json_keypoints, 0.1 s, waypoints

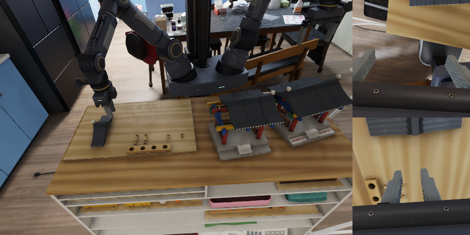R 407 -496 127, 0 0 -100, -99 11 0, 28. L 340 371 287, 0 0 -100, 0 -100 0, 110. Base. Camera 1066 -274 650, -73 5 -68, 14 99 -8
{"right": {"points": [407.3, -495.9, 246.5, 431.2, -498.4, 126.5, 383.4, -493.0, 126.6]}, "left": {"points": [340.2, 371.3, 407.1, 340.0, 306.1, 287.2, 340.0, 436.1, 287.0]}, "base": [0.0, 0.0, 0.000]}

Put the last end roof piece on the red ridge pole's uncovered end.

{"right": {"points": [388.0, -564.9, 229.2, 411.8, -568.2, 109.2, 364.0, -563.2, 109.2]}, "left": {"points": [340.1, 371.1, 407.1, 340.0, 305.9, 287.2, 340.0, 435.9, 287.0]}, "base": [0.0, -0.2, -0.001]}
